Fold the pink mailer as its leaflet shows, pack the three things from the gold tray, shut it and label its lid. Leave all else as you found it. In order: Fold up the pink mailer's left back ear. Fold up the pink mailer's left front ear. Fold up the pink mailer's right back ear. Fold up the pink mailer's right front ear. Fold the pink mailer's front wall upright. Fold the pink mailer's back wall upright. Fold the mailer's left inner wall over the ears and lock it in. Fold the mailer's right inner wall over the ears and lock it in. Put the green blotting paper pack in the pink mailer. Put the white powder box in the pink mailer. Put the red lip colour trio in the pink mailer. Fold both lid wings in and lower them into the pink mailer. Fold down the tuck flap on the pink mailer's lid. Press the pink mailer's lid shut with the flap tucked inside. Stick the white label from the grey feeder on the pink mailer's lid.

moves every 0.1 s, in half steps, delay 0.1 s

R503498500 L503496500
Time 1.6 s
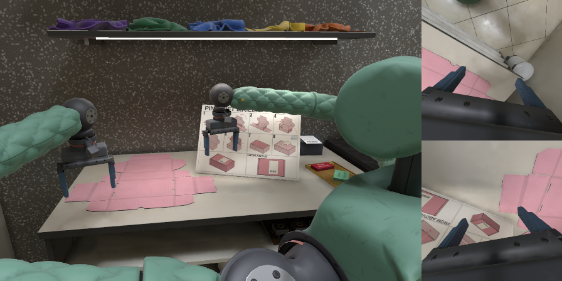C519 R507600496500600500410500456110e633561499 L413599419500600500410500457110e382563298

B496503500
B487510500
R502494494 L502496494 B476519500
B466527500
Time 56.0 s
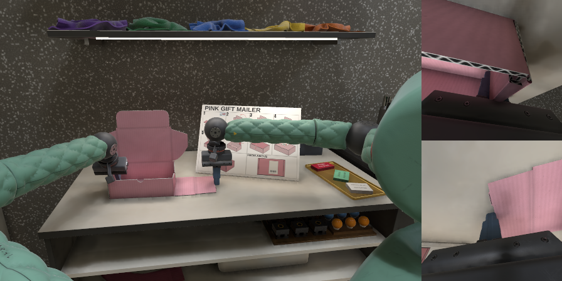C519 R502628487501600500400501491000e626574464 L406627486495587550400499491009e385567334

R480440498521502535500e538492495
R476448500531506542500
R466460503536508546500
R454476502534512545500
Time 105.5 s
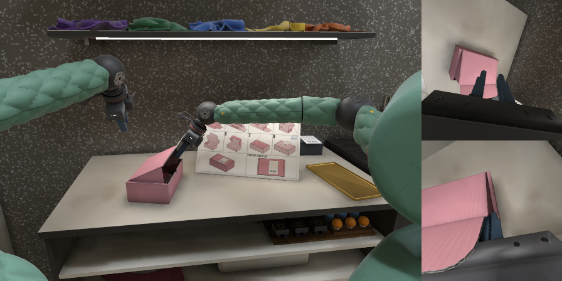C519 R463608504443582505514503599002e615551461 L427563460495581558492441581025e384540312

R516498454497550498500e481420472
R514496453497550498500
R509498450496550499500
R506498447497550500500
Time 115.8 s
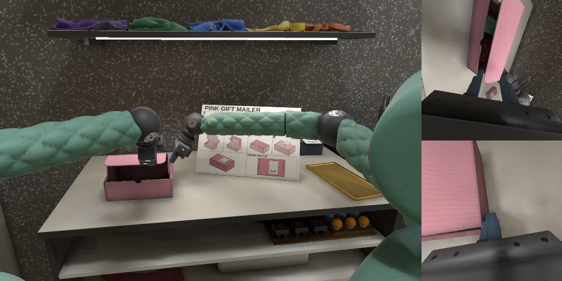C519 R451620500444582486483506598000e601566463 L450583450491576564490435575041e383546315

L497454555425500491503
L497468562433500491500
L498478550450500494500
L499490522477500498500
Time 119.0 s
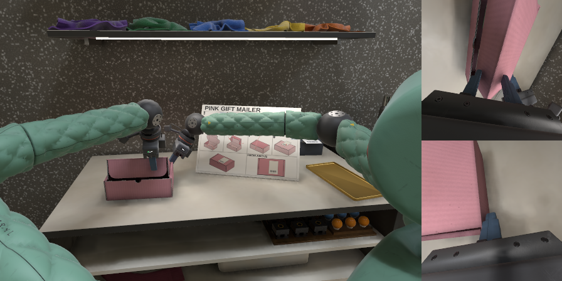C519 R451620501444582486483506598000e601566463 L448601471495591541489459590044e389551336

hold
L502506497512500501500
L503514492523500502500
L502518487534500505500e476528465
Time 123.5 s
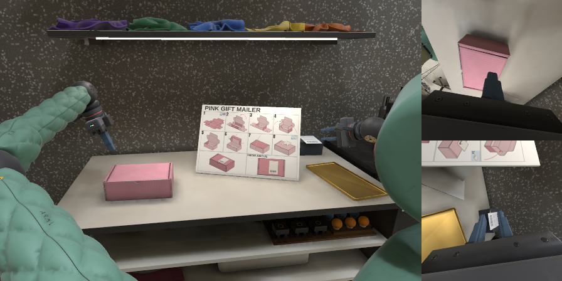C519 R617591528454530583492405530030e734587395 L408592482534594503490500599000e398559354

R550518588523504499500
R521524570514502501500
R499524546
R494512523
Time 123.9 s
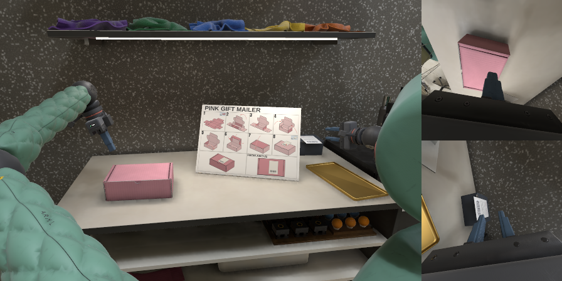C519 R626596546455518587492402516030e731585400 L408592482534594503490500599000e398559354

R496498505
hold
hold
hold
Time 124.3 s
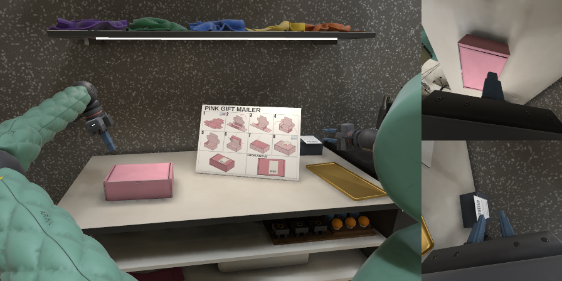C519 R625597547455518587492402516030e731585401 L408592482534594503490500599000e398559354

R500496497501500498500
R500496497 L498498496
L495496494
hold
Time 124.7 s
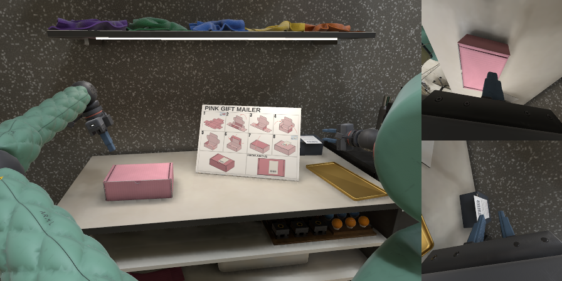C519 R625598548455518588492402516030e731585401 L408592482534594503490500599000e398559354

hold
hold
R495520504
R491540509
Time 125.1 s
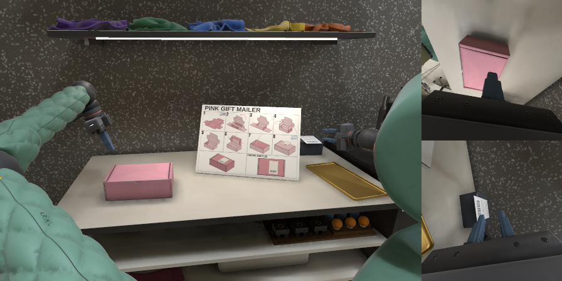C519 R625598548455518588492402516030e730585402 L407592482534594503490500599000e398559354

R493534510
R496516505
R496508502
R495506504
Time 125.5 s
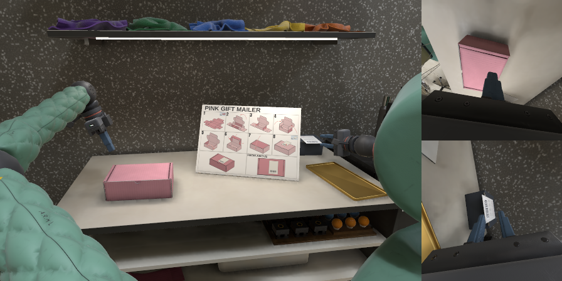C519 R623605550455518588492402516030e729585404 L407592482534594503490500599000e398559354

R495504504
R495504504e487510518 Le512506518
R496506505e489516519
R496510505e487520518 Le512510518
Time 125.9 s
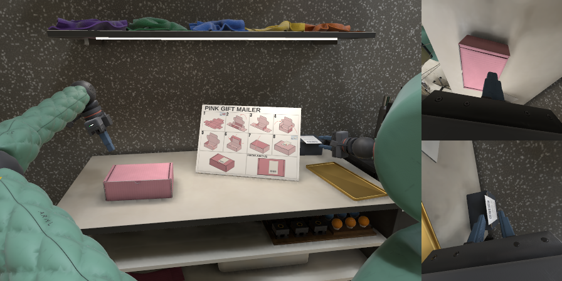C519 R622607551455518588492402515030e728585405 L407592482534594503490500599000e398559354

R496506505e487518518 Le512506518
R494504508502502501496e482512522
R486506522e474512533
R482500532500500500495
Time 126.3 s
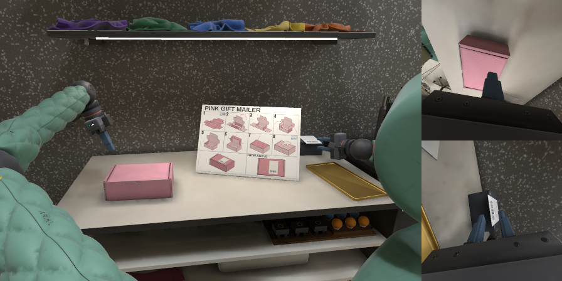C519 R622610553455517588492402516030e727588407 L407592482534594503490500599000e398559354

R483500527500500500495
R490496517500500500495
R494494505
hold
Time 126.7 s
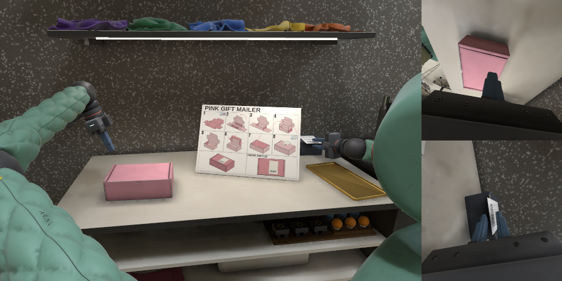C519 R618611559455518588492402516020e723589412 L407592482534594503490501599000e398559354

hold
R500496497500500500495
hold
R498496499500500500496
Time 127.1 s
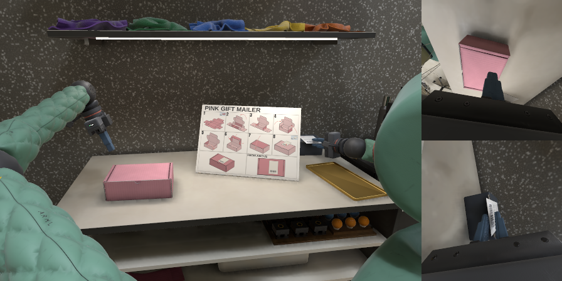C519 R618610559455518588492402516015e723589412 L407592482534594503490500599000e398559354

hold
R500496497500500500497
hold
R500496497501500498497
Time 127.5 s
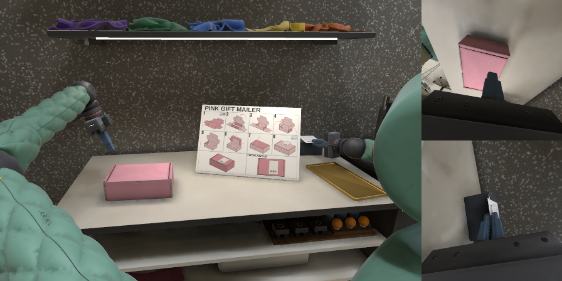C519 R618611560455518588492402516006e723589413 L407592482534594503490500599000e398559354

hold
R500500497500500500500
hold
hold
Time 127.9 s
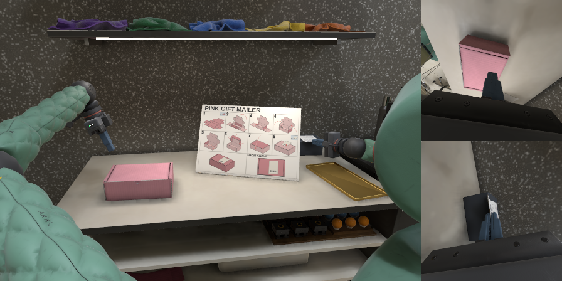C519 R618610560455517588493401515001e723589413 L407592482534594503490500599000e398559354

R502484494
R503464490
R497440483
R488424479
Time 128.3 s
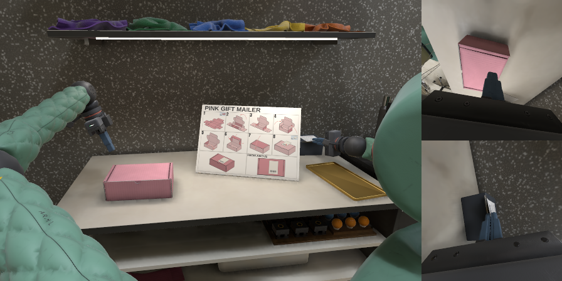C519 R619607559455517588493401515000e723588412 L407592482534594503490501599000e398559354

R473408473
R459394468
R450388467
R447384464500498500500
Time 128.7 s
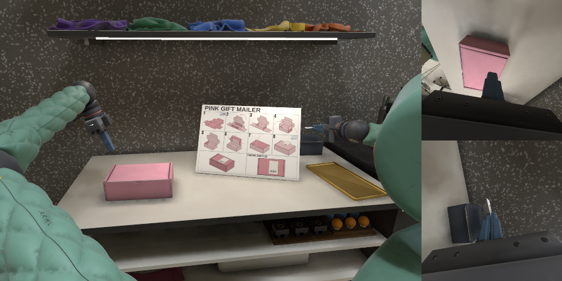C519 R612585553455517588492402516000e723584412 L407592481534594503490500599000e398559354

R447384464
R446382461
R440390460501498498500e466468537
R432400454
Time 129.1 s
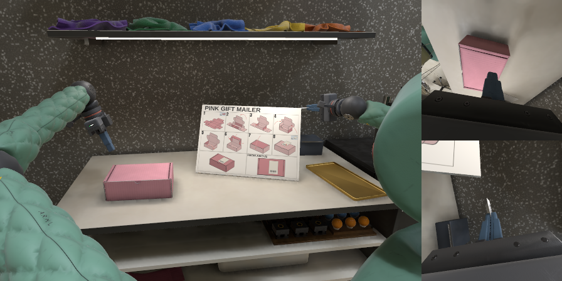C519 R602563546454518587492402516000e720581416 L407592482534594503490500599000e398559354

R420426447
R404450441
R394460436502498501500e445476552
R389466432e444470551
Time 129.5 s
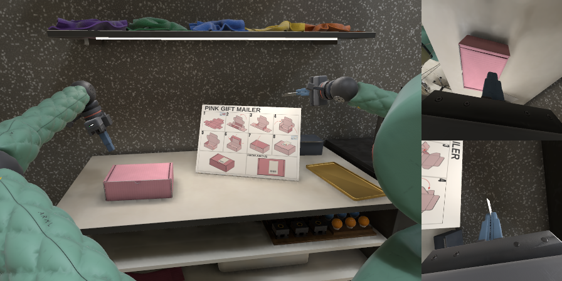C519 R584547536454518587491402515000e712575424 L407592481534594503490500599000e398559354

R393466433
R391470432
R392476434500498500500
R389486435e419474555
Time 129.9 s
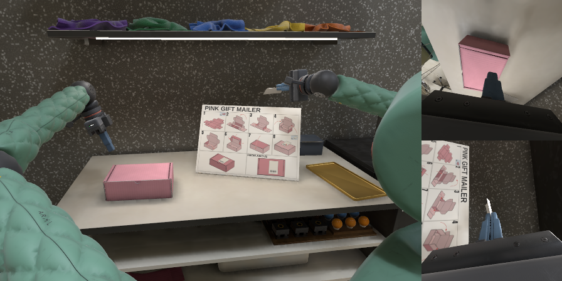C519 R557540519453517587492401515000e696567437 L407592482534594503490500599000e398558354

R393510443e418480552
R394532446500498500500e417492551
R393546447e411502552
R395552451e407508551
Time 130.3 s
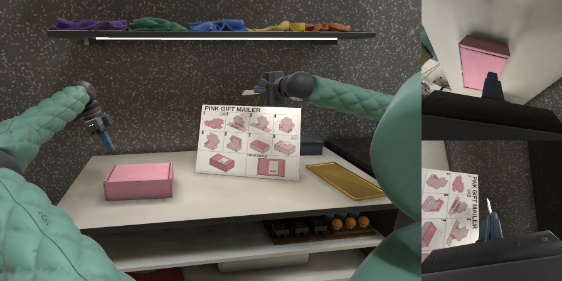C519 R536543509452517586492401515000e684564445 L407592482534594503490500599000e398558354

R393556450e399512551
R393556450e392514548
R393556450500498500500e392518543
R396554452e392518538
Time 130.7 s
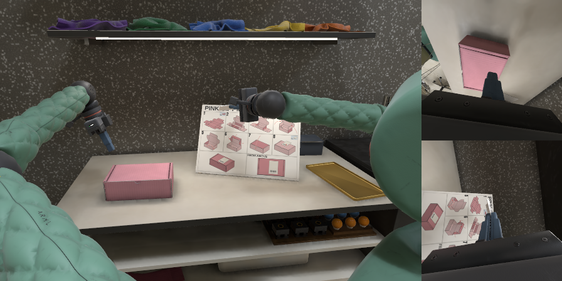C519 R512556498452517586492401515000e664565455 L407592482534594503490500599000e398558354

R395554451e384520535
R393554450e382522531
R396554452500498500500e382526523
R395554451e380532520
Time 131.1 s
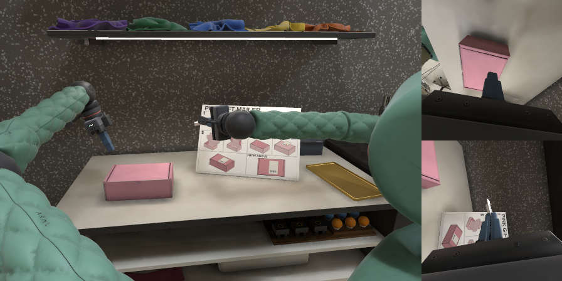C519 R489568488451517586491401515000e640568462 L407592481534594503490500599000e398558354

R399556452e382534513
R399554452e380518505
R397556451500498500500e377492496
R396554452e381468488
